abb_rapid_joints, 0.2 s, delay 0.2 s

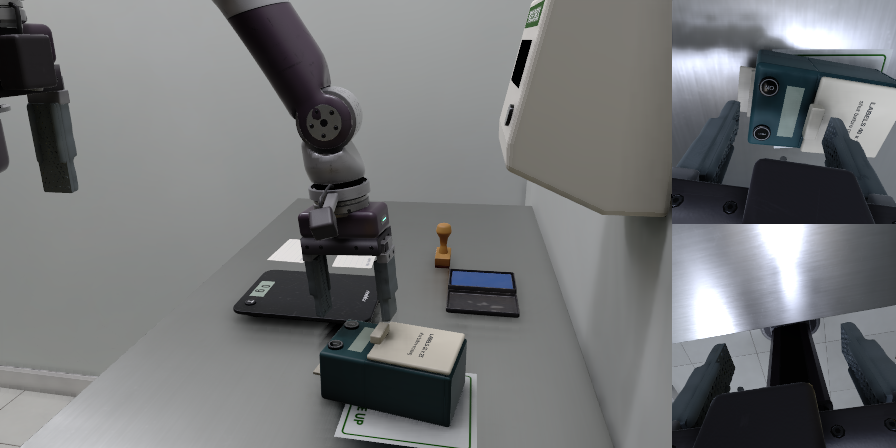R joints -28 7 25 111 0 38 28, 350 -37 302, 0 0 -100, 0 -100 0, 94. L joints 3 61 11 75 1 27 77, 563 212 105, 10 0 -99, 98 -17 10, 73. Torso joints 933. Camera 690 -383 403, -23 92 -31, 97 23 -3
T_ROB_R: MoveAbsJ [-28.0,6.7,25.2,110.6,-0.1,37.5,28.1], vmax, fine, tool0;
T_ROB_R: g_MoveTo 94.0;
T_ROB_L: MoveAbsJ [2.8,61.4,11.1,74.7,0.6,26.8,77.1], vmax, fine, tool0;
T_ROB_L: g_MoveTo 73.3;
Set_torso [932.8];

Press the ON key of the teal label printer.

T_ROB_R: MoveAbsJ [-27.9,6.8,25.2,110.5,0.0,37.5,28.0], vmax, fine, tool0;
T_ROB_L: MoveAbsJ [5.4,61.8,11.1,74.2,0.7,27.4,74.3], vmax, fine, tool0;
T_ROB_L: g_MoveTo 8.9;
